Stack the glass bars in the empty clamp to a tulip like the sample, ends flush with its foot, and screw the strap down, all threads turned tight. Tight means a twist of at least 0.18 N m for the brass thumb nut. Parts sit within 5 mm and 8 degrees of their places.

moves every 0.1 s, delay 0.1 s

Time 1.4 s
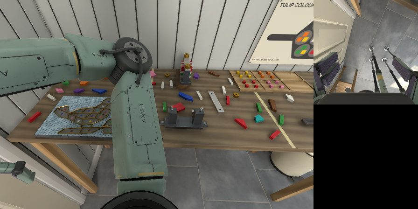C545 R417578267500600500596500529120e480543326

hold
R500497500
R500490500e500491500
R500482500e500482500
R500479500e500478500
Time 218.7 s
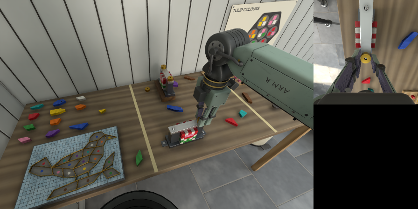C545 R537594325500600500479500598024e576544244

R500500500500552500500e498495498
R499500500500534500500
hold
R500500500
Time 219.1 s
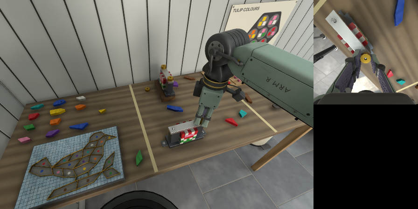C545 R537594325500600500537500593024e575542243

hold
R500500500500502500513
hold
hold
R500500500500500500500
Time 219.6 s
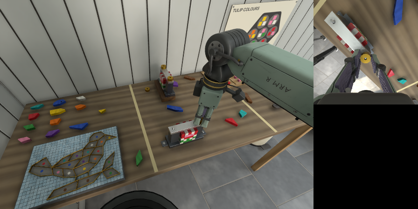C545 R537594325500600500538500592030e575542243

R500499501
R499493501500499500500e503507505
R497486504500496500500e502506510
R490482514500486500500
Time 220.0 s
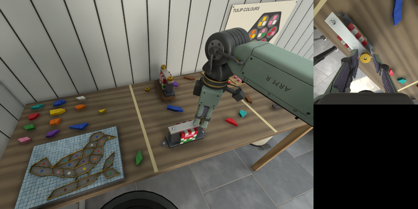C545 R537593325500600500538500593037e576543244

R482482525499476499500
R475487532500469498500
R474493534500468498500
R474494535500466499500
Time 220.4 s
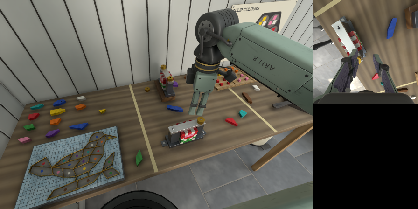C545 R530586334501600500509500600037e574542257

R474495535501466499500
R474495535501466499500
R474495535501466499500
R474495536502466499500
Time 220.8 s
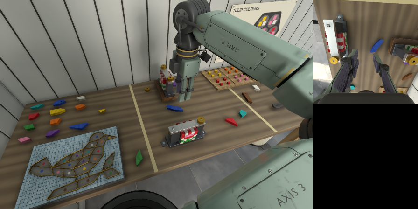C545 R518583350503600501455501589037e567544281

R474495535502466499500
R474496534502466499500
R474497534502466499500
R473498536502466499500
